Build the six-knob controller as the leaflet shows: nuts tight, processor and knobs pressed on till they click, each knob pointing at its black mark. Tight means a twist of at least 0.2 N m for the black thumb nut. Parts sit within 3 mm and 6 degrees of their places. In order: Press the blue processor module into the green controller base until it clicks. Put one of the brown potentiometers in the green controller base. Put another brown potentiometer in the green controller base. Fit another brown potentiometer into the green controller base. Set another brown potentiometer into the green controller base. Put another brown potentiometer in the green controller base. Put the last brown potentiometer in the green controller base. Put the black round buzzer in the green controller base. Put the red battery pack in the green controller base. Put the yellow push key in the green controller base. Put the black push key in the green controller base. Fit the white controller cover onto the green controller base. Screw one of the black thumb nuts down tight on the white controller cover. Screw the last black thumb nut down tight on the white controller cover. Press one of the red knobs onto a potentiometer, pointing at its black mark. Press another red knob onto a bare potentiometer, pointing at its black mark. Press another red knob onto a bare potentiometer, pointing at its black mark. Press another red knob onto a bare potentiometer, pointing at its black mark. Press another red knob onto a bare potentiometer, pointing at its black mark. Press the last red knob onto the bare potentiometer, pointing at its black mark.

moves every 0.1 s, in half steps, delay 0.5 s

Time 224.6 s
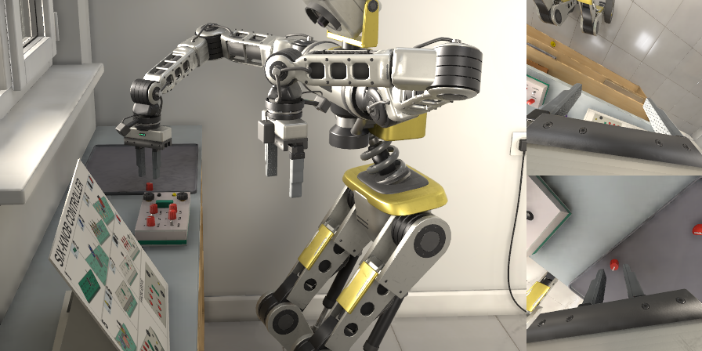C519 R426674726500600500408500539031e463597783 L507629593500600500534500406110e575570570

hold
R500500500500500500469
hold
hold
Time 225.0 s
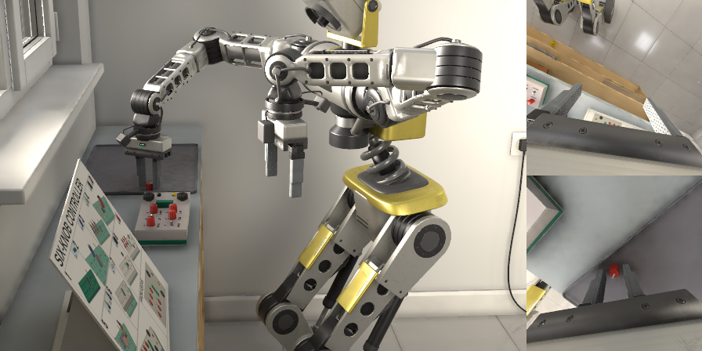C519 R426679726500600500408500539031e462598783 L507629593500600500534500406110e575570570

hold
hold
hold
R500462500500498500500
R502428494500494500500e507470508
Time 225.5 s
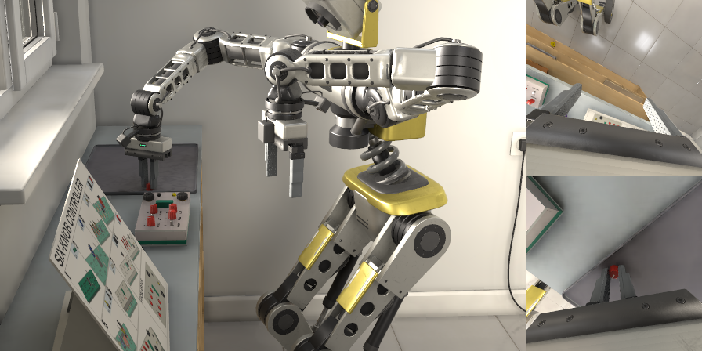C519 R426679726500600500408500539016e462598783 L507629593500600500534500406110e575570570

R506426474500472500500e498466493
R507444452500448500500
R510460436501430498500
R512472428501420498500
R513486423500416500500
R513496426500414500500
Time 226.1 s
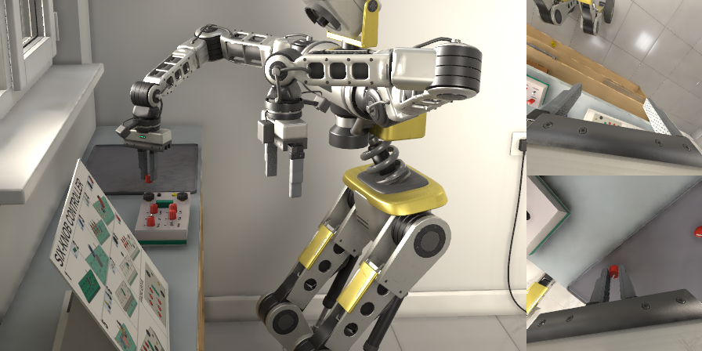C519 R426669725499600500406500535016e463593783 L507629593500600500534500406110e575570570

R513498426500414500500e478496441
R512498425497414500500e480494438
R512498425497414500500
R512498428500414500500
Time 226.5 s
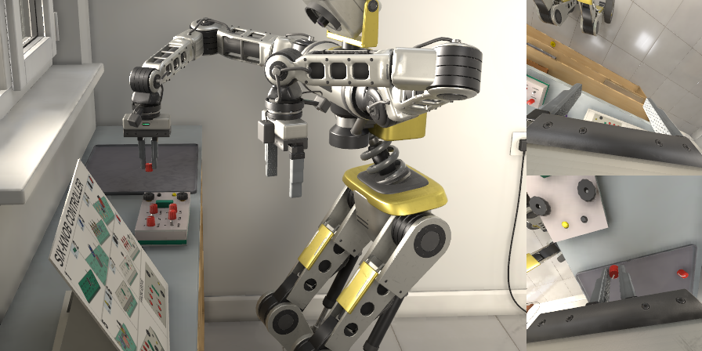C519 R428661711500600500402500481016e457591773 L507629593500600500534500406110e575570570

R513496426500412500500
R513496426500412500500
R513498426499414502500
R513500426499416502500
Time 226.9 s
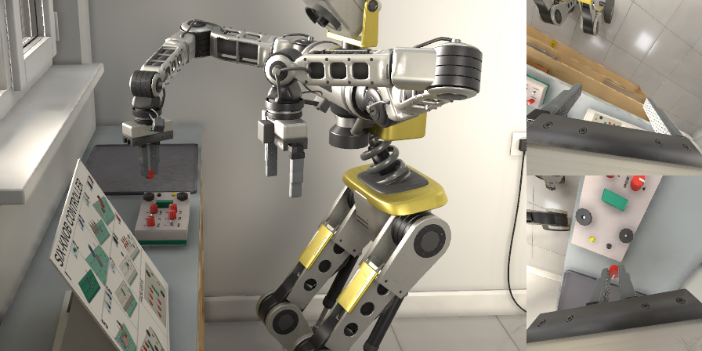C519 R431661694500600500433500426016e453590760 L507629593500600500534500406110e575570570

R513506423500418500500
R513514423500422500500
R512526430500436500500
R509532443499452502500
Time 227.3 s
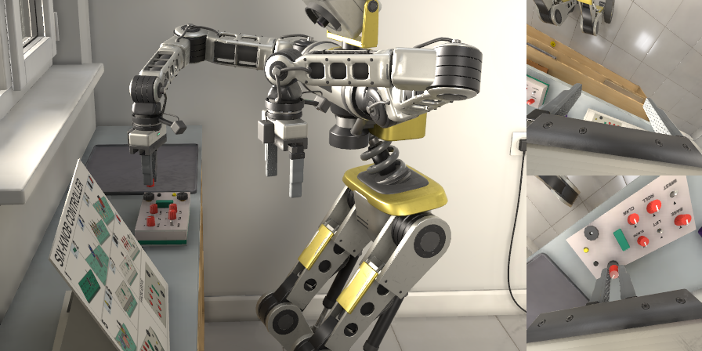C519 R433660678500600500492500400016e451592745 L507629593500600500534500406110e575570570

R506524467499474502500
R502510488
R500502497
hold
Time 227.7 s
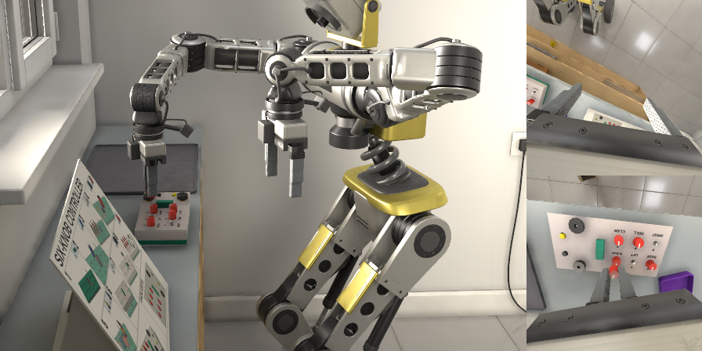C519 R436662662500600501549500413016e451596730 L507629593500600500534500406110e575570570

R500500500
hold
hold
hold
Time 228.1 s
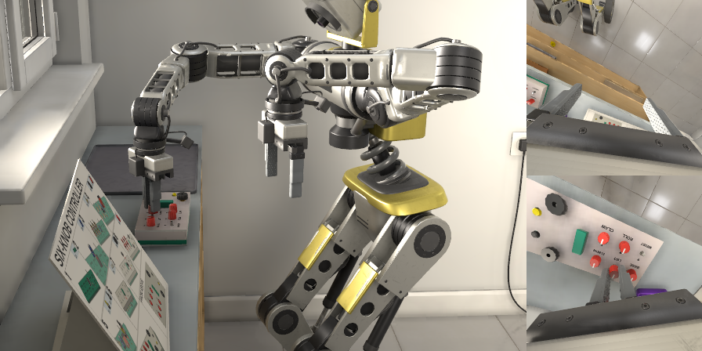C519 R437666656500600500563500422016e452598725 L507629593500600500534500406110e575570570

R500502500
R500506500
R500510500
R500510500
R500510500
hold
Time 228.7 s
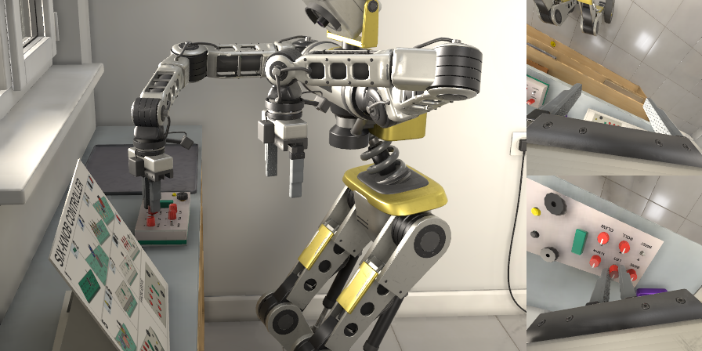C519 R437666656500600500562500422016e452598725 L507629593500600500534500406110e575570570

hold
R500500500
hold
R500502500
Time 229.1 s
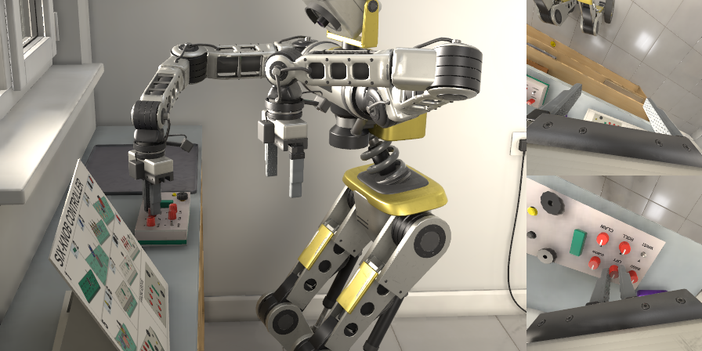C519 R437668656500600500562500422016e452599725 L507629593500600500534500406110e575570570

R500506500
R500512500
R500514500
R500518500e501500498
R502520501
hold
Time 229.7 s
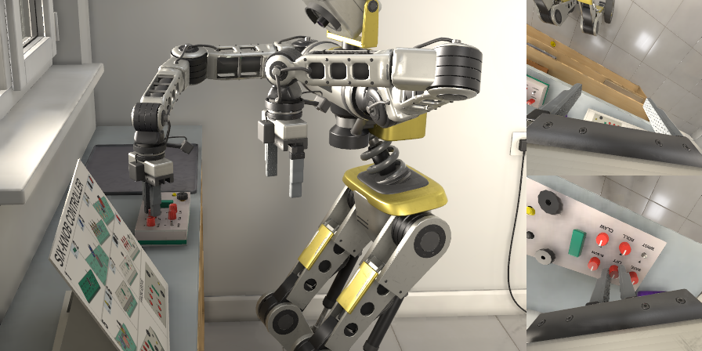C519 R437669656500600500562500422016e452600725 L507629593500600500534500406110e575570570

hold
hold
R502510501
R502502501501500498510
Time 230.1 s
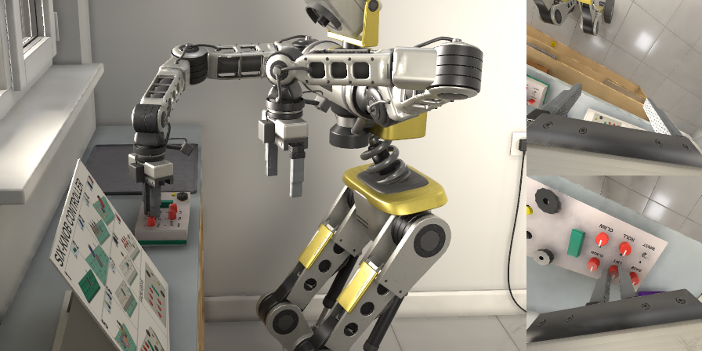C519 R437670656499600500562500422016e452599725 L507629594500600500534500406110e575570570

R502502501501500498507
hold
hold
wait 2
R493468512499502502500
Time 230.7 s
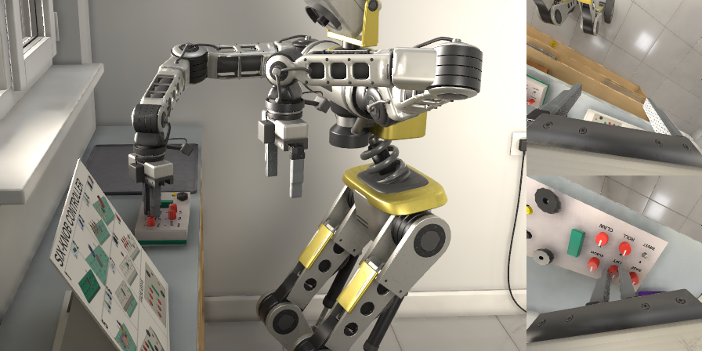C519 R437670656500600500562500422026e452599724 L507629593500600500534500406110e575570570

R483440527496508505508
R463444555493518509500
R447472583490526512500
R434492601490530515500
R432500607492532517500
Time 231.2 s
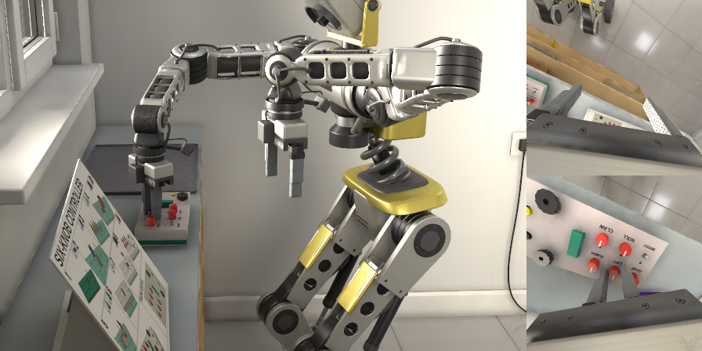C519 R437669656500600500562500422023e452598726 L507629593500600500534500406110e575570570

R432504607492534519500
R431504609492534519500
R433504610494532521500
R433504610495532522500
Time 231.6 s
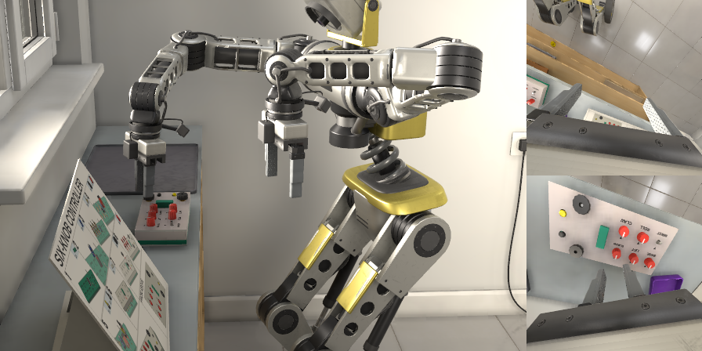C519 R428660670491600495550500413031e451592745 L507629593500600500534500406110e575570570

R431504612497534520500e526502567
R431506612498534519500e526498557
R434508606499530520500e522508546
R440514598501526518500e520514539
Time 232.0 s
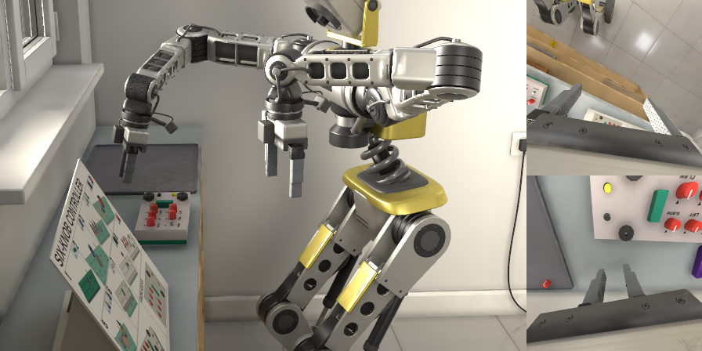C519 R413660694476597493527500404031e454593765 L507629593500600500534500406110e575570570

R448526581500520513500e511514522
R458536562501514508500
R475526534
R490510512
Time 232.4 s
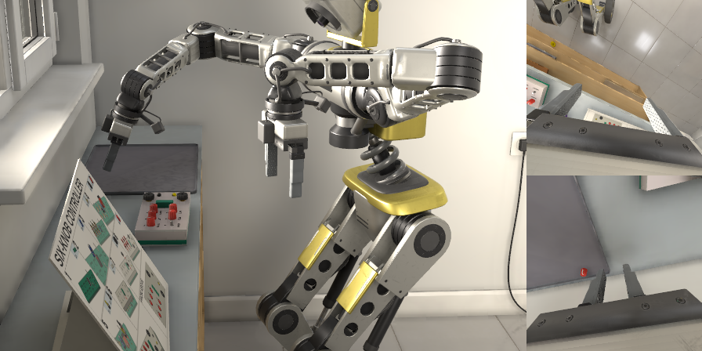C519 R399661718460592499502500400031e460594778 L507629593500600500534500406110e575570570

hold
hold
R501500498
hold
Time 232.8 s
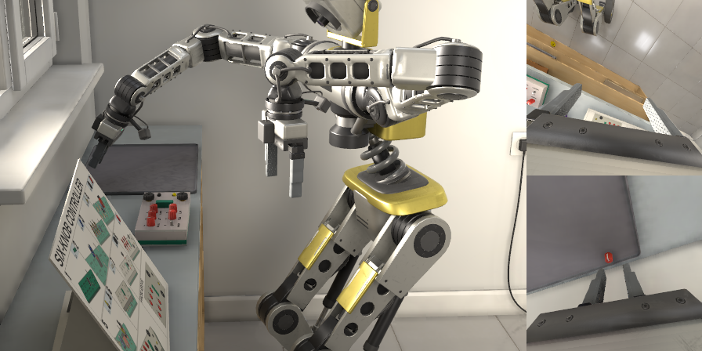C519 R389667734453588505489500401031e462597781 L507629593500600500534500406110e575570570

R500504500
R492520501
R486536502
R485542503
R486538502
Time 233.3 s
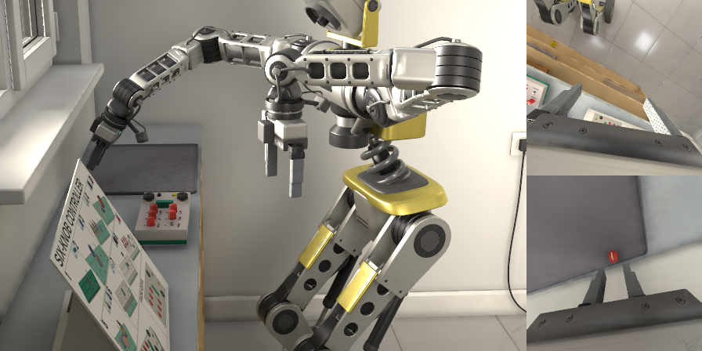C519 R388668734453588505489500401031e462597781 L507629593500600500534500406110e575570570

R492524501
R497510500
R498502499
hold
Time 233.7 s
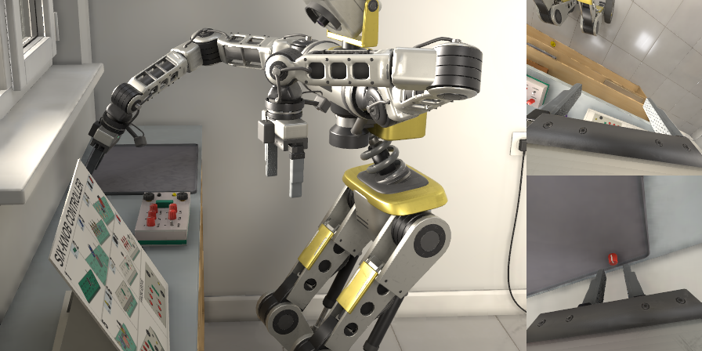C519 R386673735453588505489500401031e460600779 L507629593500600500534500406110e575570570

hold
hold
R500500500500500500469
hold
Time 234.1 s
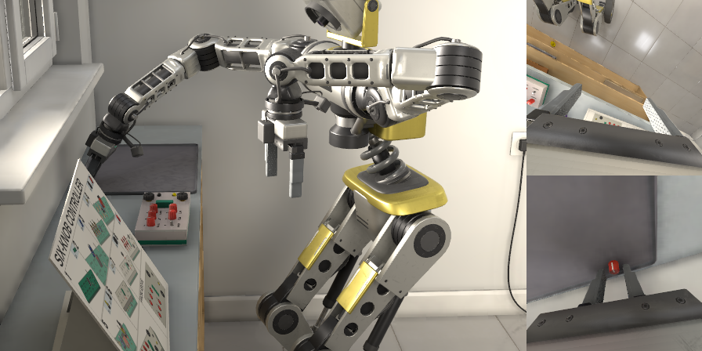C519 R385677735453588505489500401031e459601778 L507629593500600500534500406110e575570570

hold
hold
hold
hold
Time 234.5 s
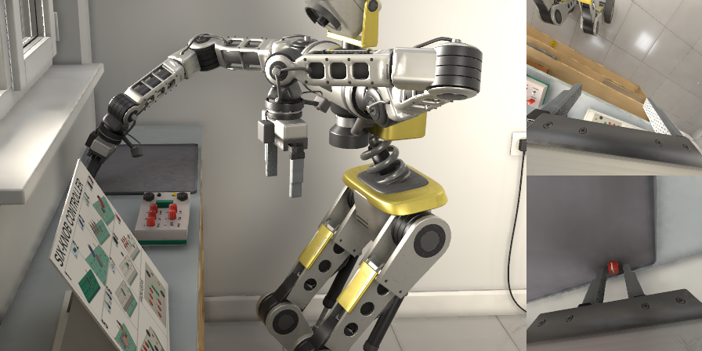C519 R385677735453588505489500401016e459601778 L507629593500600500534500406110e575570570

R514464498500502500500
R529428492500508500500
R541422474500528500500
R549440452501554498500
R554460436501574498500
R559476427501586498500e460484399
R561490423501592498500
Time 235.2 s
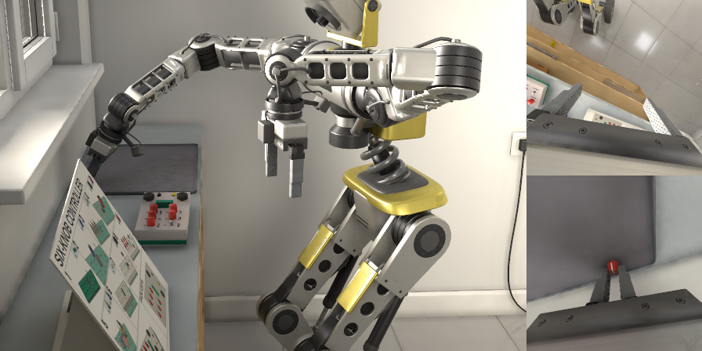C519 R386672734452588505488500401016e461598780 L507629593500600500534500406110e575570570

R562494422500594500500
R565498422500592500500
R565498419500592500500
R566500417500592500500e501514393
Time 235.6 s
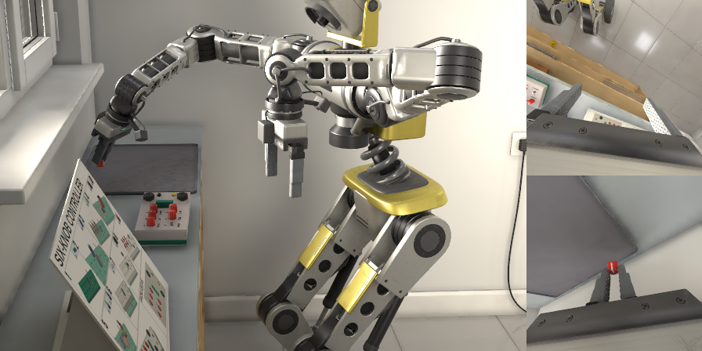C519 R397661724459588524448500415016e455594767 L507629593500600500534500406110e575570570

R565500416500590500500e510504398 Le500498500
R563498415500590500500e517498406
R563498412500592500500
R564496410500592500500
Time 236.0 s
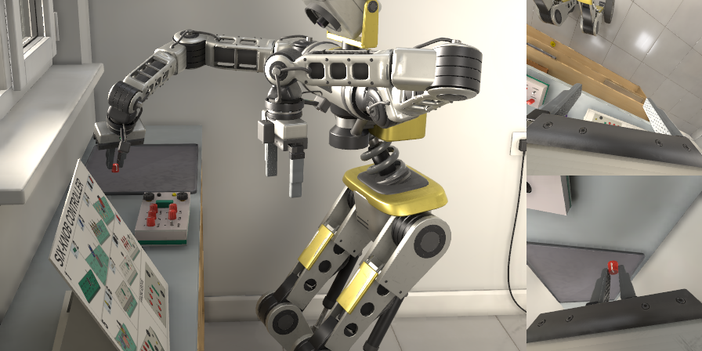C519 R411659707485588545405500468016e450596742 L507629593500600500534500406110e575570570

R562498409500592500500
R561498408500592500500
R559500407500590500500
R556506407499586502500
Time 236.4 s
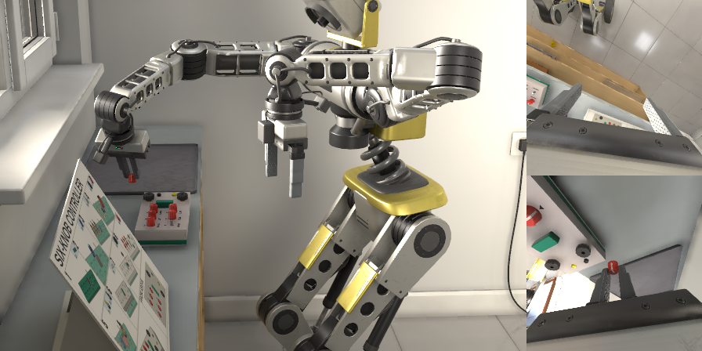C519 R424659688517588545406500535016e453598721 L507629593500600500534500406110e575570570

R554514410500578500500
R544526425500562500500
R532534441500544500500
R517526465498524499500
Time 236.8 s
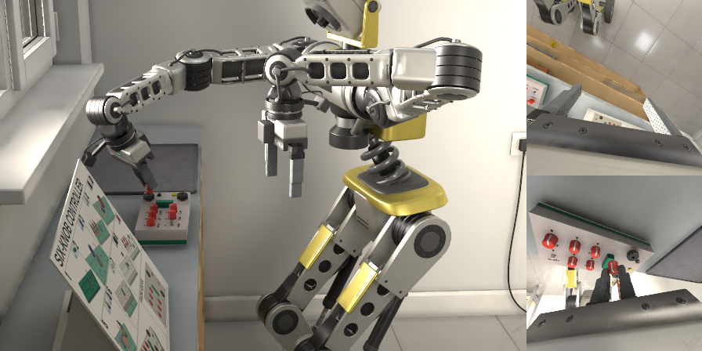C519 R438659668542588524450500586016e456602713 L507629593500600500534500406110e575570570

R508512486
R501502498499502502500
hold
hold
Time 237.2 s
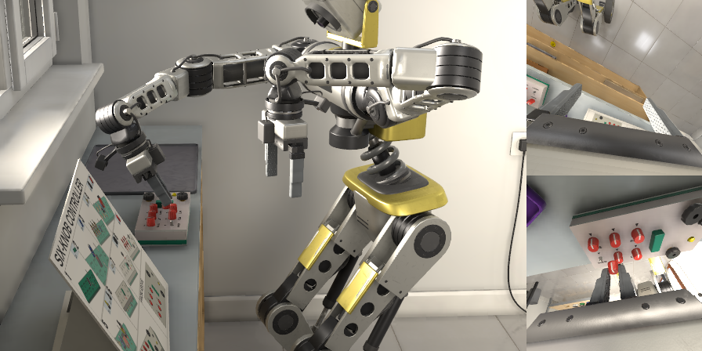C519 R448663650548588501499500600016e457606712 L507629593500600500534500406110e575570570

hold
R500502500
hold
R501506498
